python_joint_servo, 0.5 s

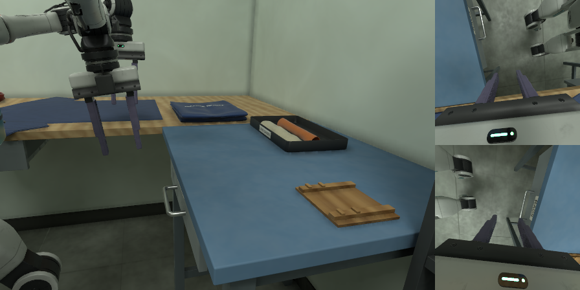R joints 108 31 -104 120 -87 79 3, 392 -97 882, 14 -1 -99, 98 -10 14, 60. L joints 105 45 -93 108 -74 89 -34, 425 158 942, -2 -11 -99, -99 13 0, 51. Torso joints 290. Base. Camera 355 -735 1087, 37 88 -31, 93 -38 3
right.servo_j([1.879, 0.549, -1.815, 2.092, -1.522, 1.377, 0.053])
right.gripper.move(0.060)
left.servo_j([1.834, 0.777, -1.625, 1.880, -1.290, 1.549, -0.597])
left.gripper.move(0.051)
torso.move(0.290)
base.move(0.000, 0.000, 0.000)

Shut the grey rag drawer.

right.servo_j([1.917, 0.575, -1.765, 2.101, -1.409, 1.433, 0.027])
